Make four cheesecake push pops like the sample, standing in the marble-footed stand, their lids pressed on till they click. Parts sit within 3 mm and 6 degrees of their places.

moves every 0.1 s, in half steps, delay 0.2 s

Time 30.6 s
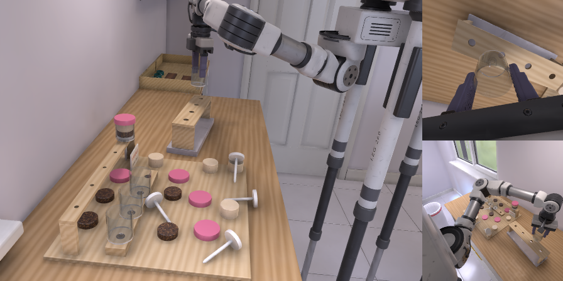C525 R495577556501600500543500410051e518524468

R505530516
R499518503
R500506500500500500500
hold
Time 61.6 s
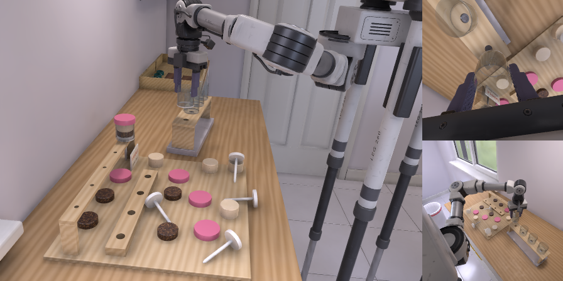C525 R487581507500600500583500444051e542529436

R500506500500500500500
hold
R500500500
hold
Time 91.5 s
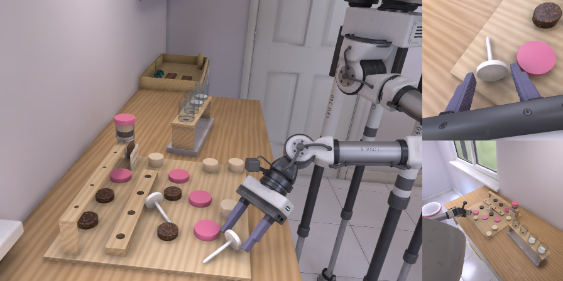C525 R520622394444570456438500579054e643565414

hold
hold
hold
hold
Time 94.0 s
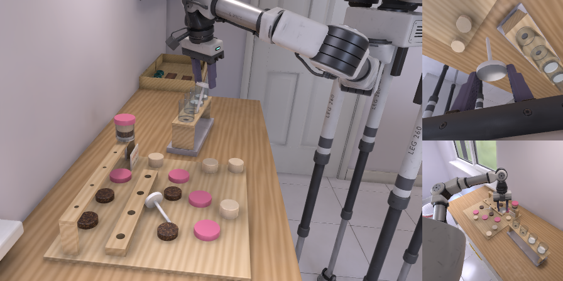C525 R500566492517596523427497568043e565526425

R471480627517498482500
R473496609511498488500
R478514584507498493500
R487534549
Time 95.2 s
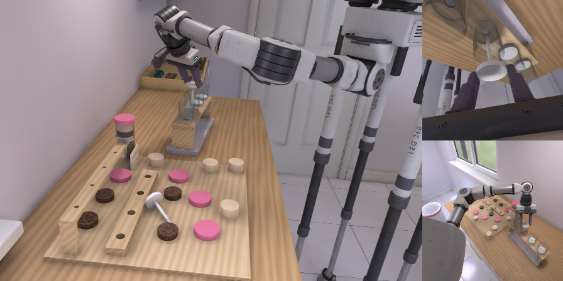C525 R492580529533587537425500566043e539537446

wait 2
R500504500
R500510500
R499512498
R501512497
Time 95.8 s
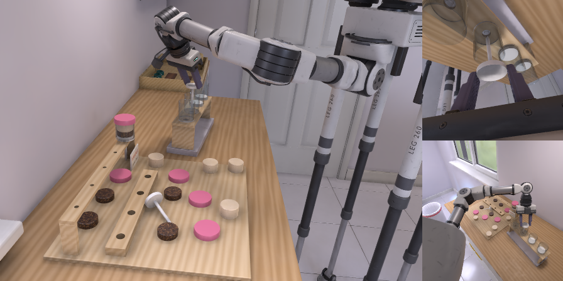C525 R492580529533587537425500566043e539537446

R502512499
R500512500
R500512500
R500512500
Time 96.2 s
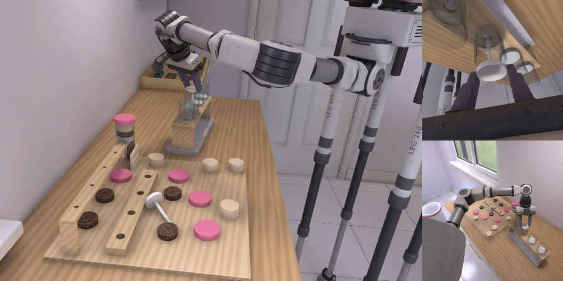C525 R492583529533587537425500566043e539539446

R500512500
R500510500
R500508500
hold
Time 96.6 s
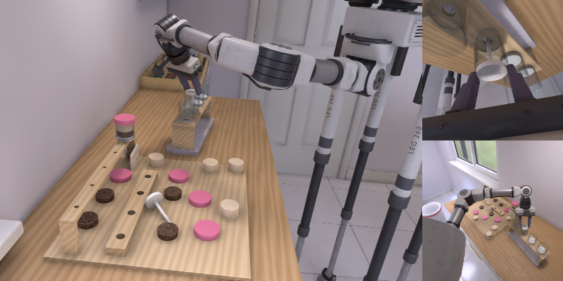C525 R492585529533587537425500566043e539540445

hold
hold
R500500500500500500514
hold
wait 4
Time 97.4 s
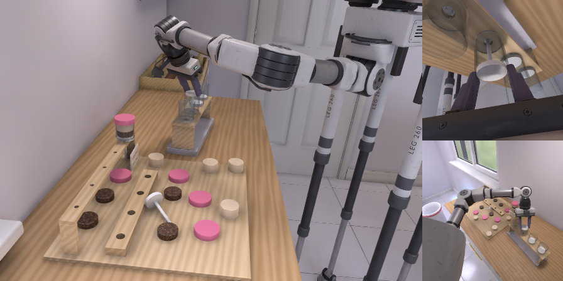C525 R492586529533587537425500566043e539540445

hold
hold
R499486498
R497472492
R496462472493494497500
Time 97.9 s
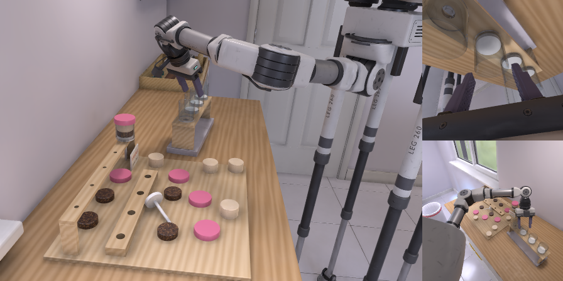C525 R492586529533587537425500566057e539540445

R492462443485488495504
R487472408474478493500
R483486379463468491500
R481502364453460490500
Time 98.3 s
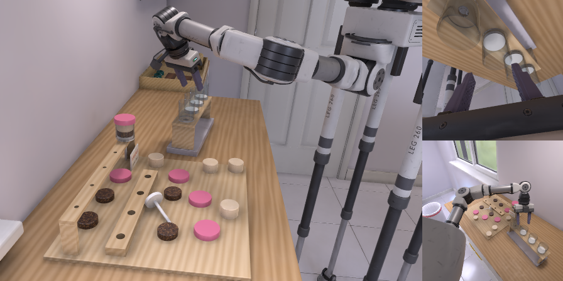C525 R491579523533588534422505563057e540535444

R479514363447456492500e522460493
R482522366445452496500
R482526371442450500500
R482528373443450504500
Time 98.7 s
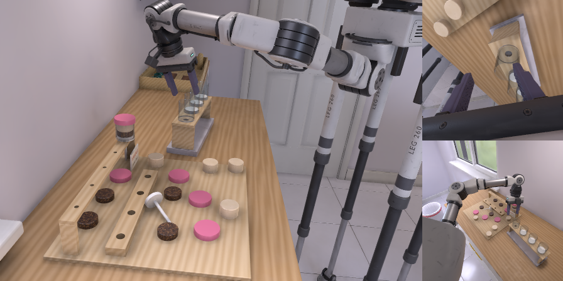C525 R487579496532594514410526534061e546526441

R482532378443450508500
R480536379443452511500
R479540377443452516500
R480548374445454519500
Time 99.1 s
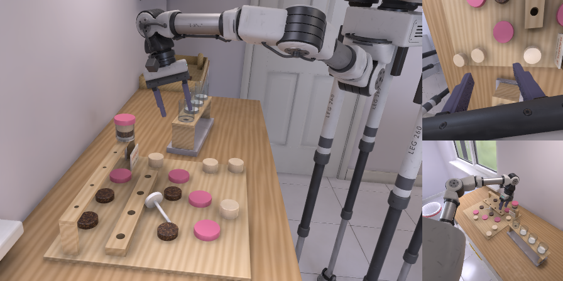C525 R483585469530594487405529488061e549519442

R480554374448456522500
R480562379452462522500
R481570391459468522500
R486572416472478516500
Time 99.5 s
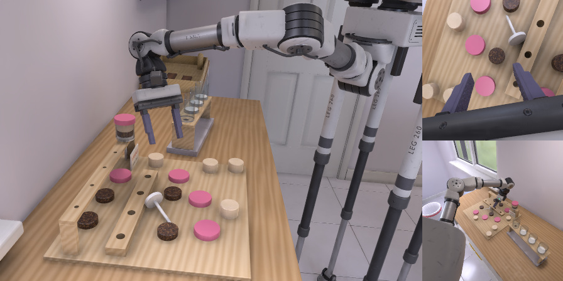C525 R479594443528587460414504449061e548520442

R492568443483488511500
R495552470
R498536489497500502500
R499518498
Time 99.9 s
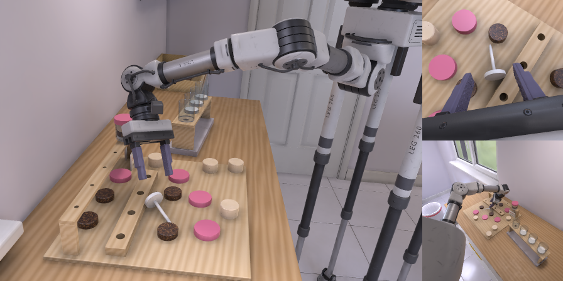C525 R477608424527580447425483436061e545528442

hold
hold
hold
R498518501
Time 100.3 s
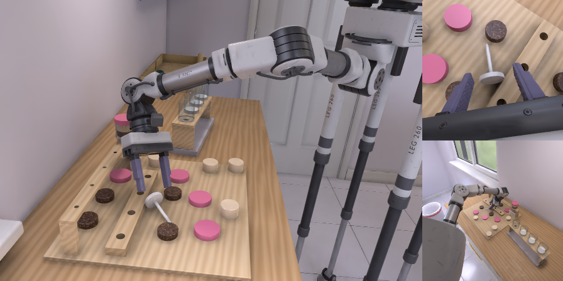C525 R477613423526580446425481437061e544531441

R498536501
R500538500
R500530500
R500516500
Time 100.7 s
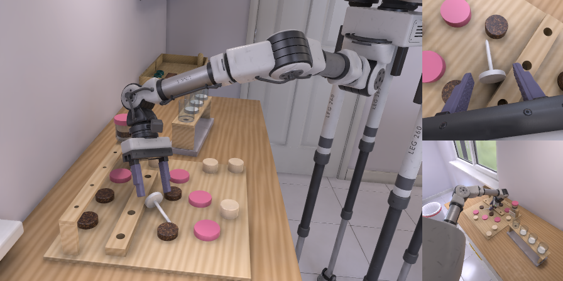C525 R476618423526580446425481437061e543533442

hold
hold
R501500502500500500476
hold
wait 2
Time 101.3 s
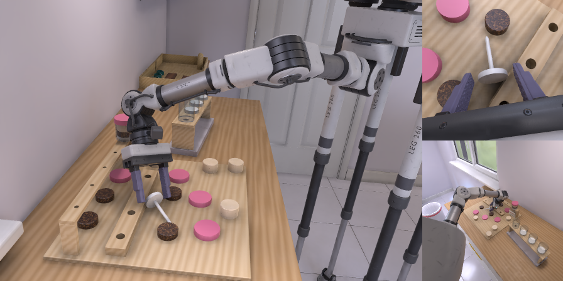C525 R476621423526580445425481437061e543535441

hold
hold
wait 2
R500488500
R499472503
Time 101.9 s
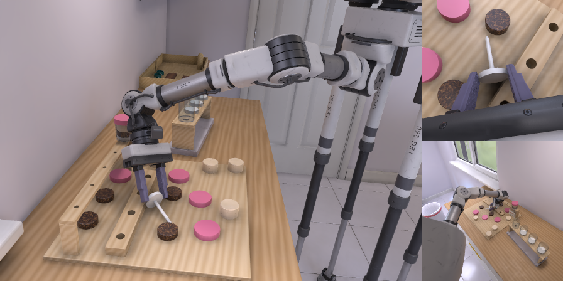C525 R477621423526580445425481437043e543535441

R500452512506502501500
R504438524514504503500
R508422549525506505500
R511414579537510509500
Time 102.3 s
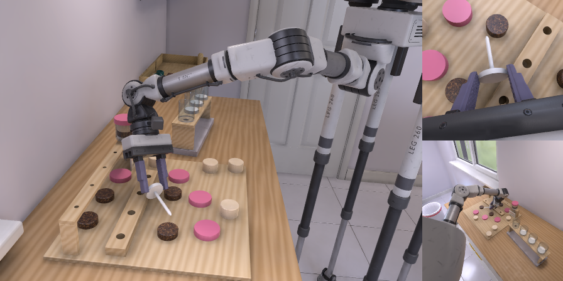C525 R477612426524583449424483437043e546529440

R513412599549514513500e561466458
R515416610559516517500e564490448
R515420617563518519500e564502448
R515424624565520522500e560508453
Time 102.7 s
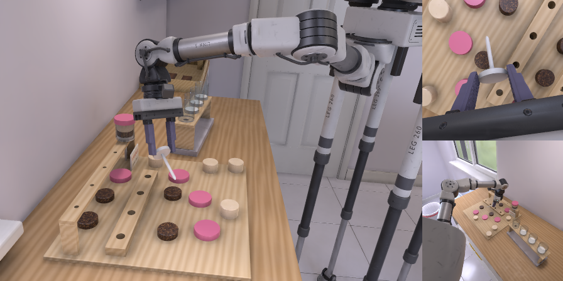C525 R479594445512597477420496441043e558521432

R515426629565522527500
R516428630564522528500
R516430630562520529500
R516436630557518529500e532540469
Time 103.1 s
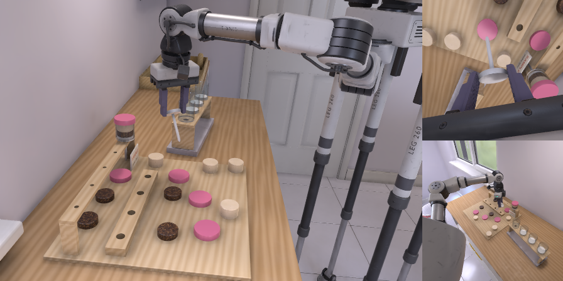C525 R482579468496599516412504452043e567522425

R519444628548514526500e519538478
R520454621539512523500
R515476600527508516500
R510498574517504508500
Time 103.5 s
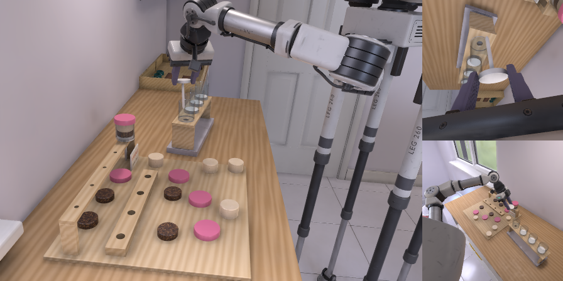C525 R486566495482584552407502464043e573530419

R507522543
R503542519
R502558506
R501568502
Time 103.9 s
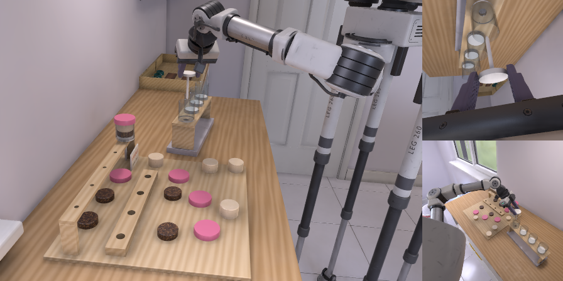C525 R488567509479577560406500467043e572534419

R499556498
R500536500
R500516500
hold
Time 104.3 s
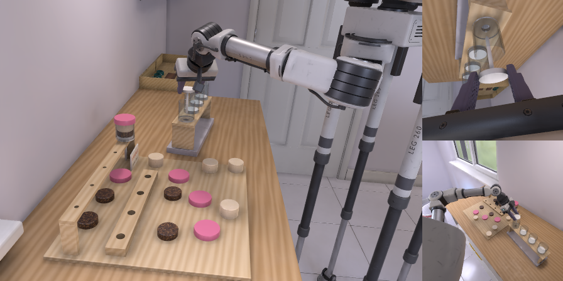C525 R488579509479577561406500467043e572539418

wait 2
R500502500
R500508500
R500512500
R499512498
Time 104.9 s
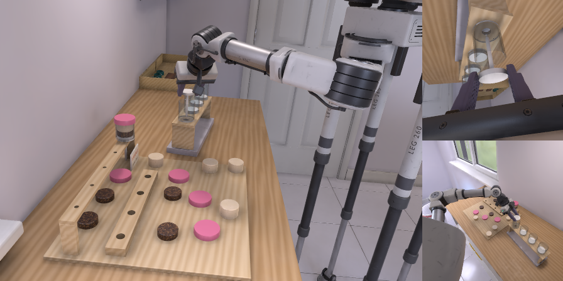C525 R488581509479577561406500467043e572540418

R499510498
R500512500
R500512500
R500512500
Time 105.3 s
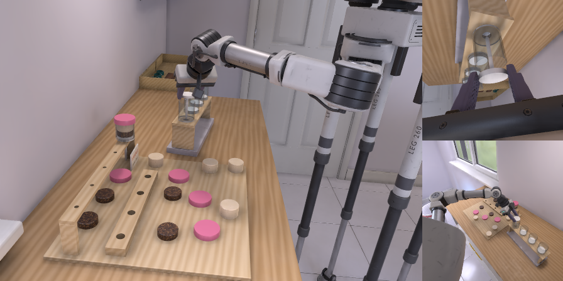C525 R488583509479577561406500467043e572541418

R500508500
hold
hold
R500500500500500500514
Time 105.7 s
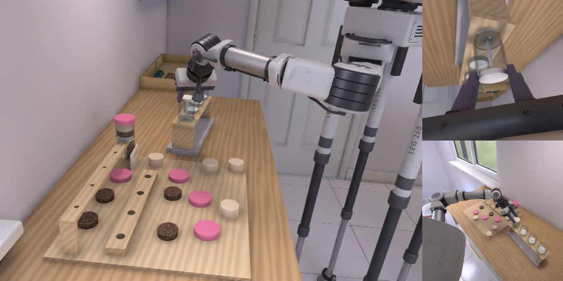C525 R488585509479577561406500467043e572542417

hold
hold
hold
hold
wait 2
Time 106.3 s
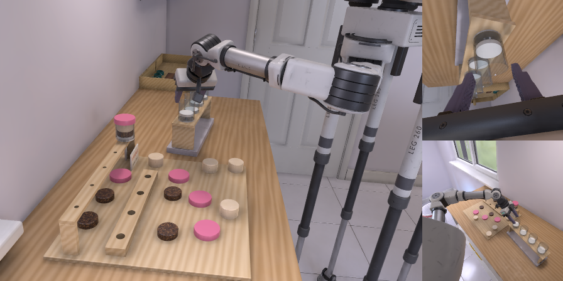C525 R488585509479577561406500467057e572542417

hold
R501486497
R500474493e504492499
R499464472497500499500e512488497
R498462446493500497504e519488492
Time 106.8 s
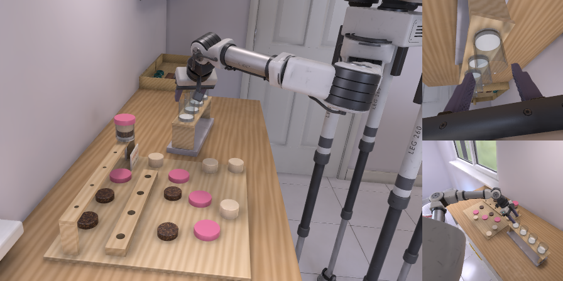C525 R488584509479577561406500467057e572542417

R499470410490498495500
R497484382484498494500
R497502368480496492500
R498512365478496488500
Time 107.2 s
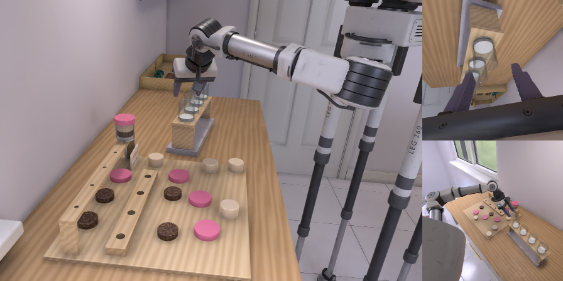C525 R488577491481582554406500466061e578538415

R498524365475496488500
R498528362472496487500
R498534362471496488500e504488502
R498538365471496488500
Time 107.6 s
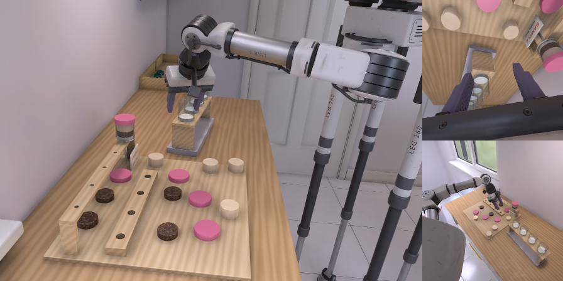C525 R487581462487591539407502463061e582533415

R497544368471496488500
R498548370472496490500
R498552370473496489500
R498558372475496490500
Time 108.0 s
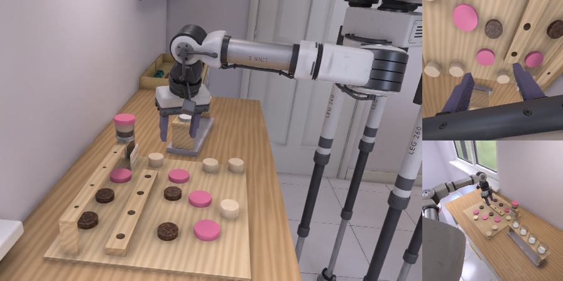C525 R487588437493597522408502460061e582532415

R497566382477496491500
R498570394480496494500
R497570418486498497500
R499566443492498498500
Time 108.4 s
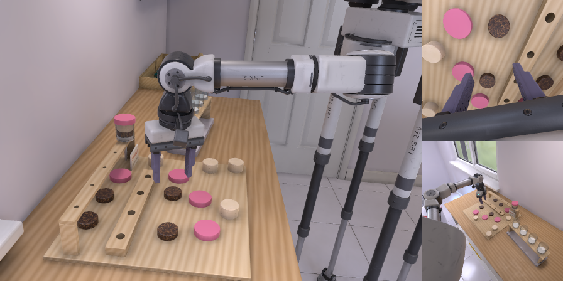C525 R487601412500600506409502458061e578535416

R497552471
R497536488
R499518498
hold
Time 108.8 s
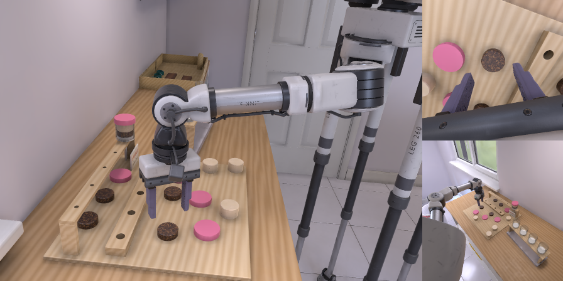C525 R486613401501600501410501456061e575541416

hold
hold
R500526500
R497548499497502499500
R498554501
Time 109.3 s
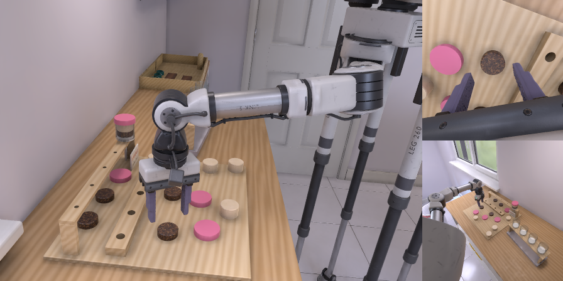C525 R486615401501600501410501456061e575542416

R498540501
R500522500
hold
hold
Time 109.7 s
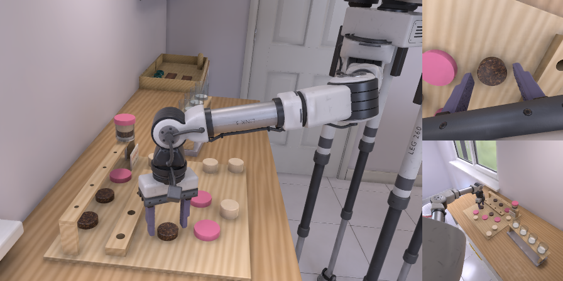C525 R486624401501600500410501457061e573547416

R500500500500500500475
hold
hold
hold
hold
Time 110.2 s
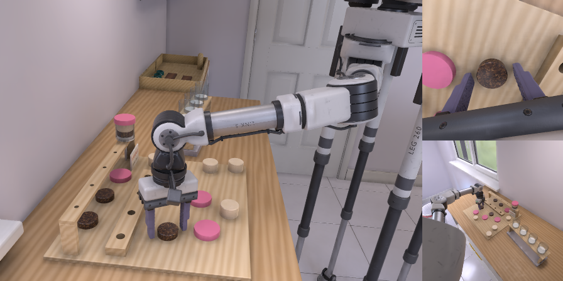C525 R486625401501600500410501457061e573547416

hold
hold
hold
R500486500
R501470504
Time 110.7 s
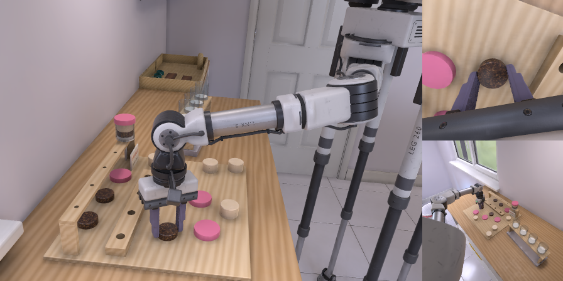C525 R486625401501600500410501457042e573547416

R502448525
R505436552500504500500
R506430582500508500500
R507432605502510499500
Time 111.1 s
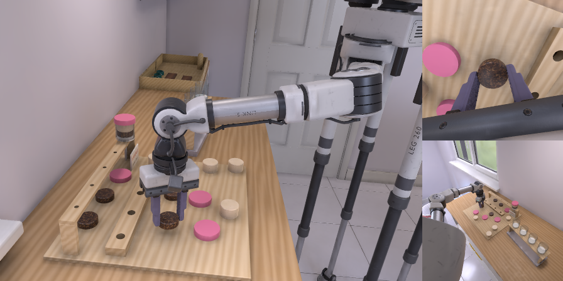C525 R486617405501600500409500458042e574544416

R507436617502512499500
R509444623502514499500
R508450626500516500500e493468512
R510452628500518500500
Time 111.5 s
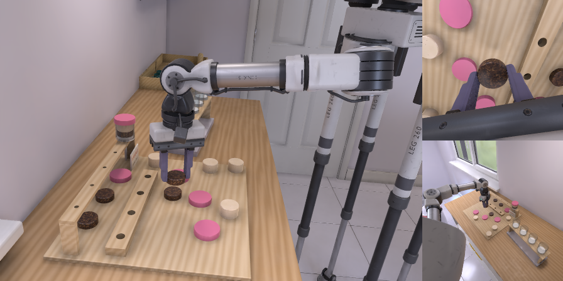C525 R488603427500600500406500465042e577533417

R510456628502518499500
R508458629502518499500
R508460629502520499500
R509462630500520500500e455494527
